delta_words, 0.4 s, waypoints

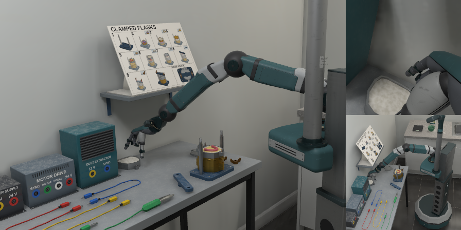R -191 546 1625, -34 93 -17, -66 -10 75, 72, tips 15 -12 123, 15 106 124, 6 44 74. Base. Camera 615, -1 23 97, 100 4 0

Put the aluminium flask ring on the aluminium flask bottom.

R left 19 down 13 away 6 tipnear 1 cw 1 tipleft 2 open 1t500500499i500500500m500500500 B501500501
